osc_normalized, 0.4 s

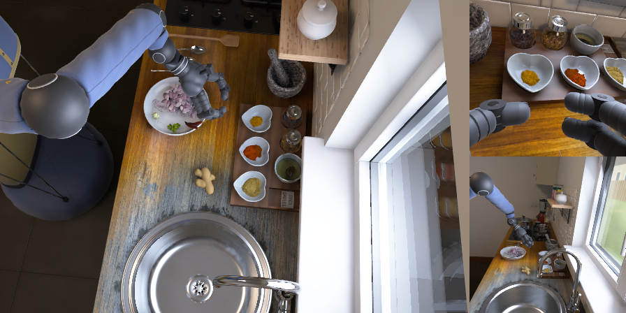R 880 -31 1019, 68 -24 -69, -18 -97 16, 35, tips 0 -30 158, 15 27 160, -15 27 160. Base. Camera 944 -640 2214, -1 35 -94, 100 9 2

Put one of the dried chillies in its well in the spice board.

[-0.273, -0.022, -0.073, 0.007, 0.023, -0.284, 0.59, 0.000, 0.032, -0.020, 0.000, -0.008, -0.003, 0.000, -0.007, -0.001, 0.000, 0.000, 0.000]
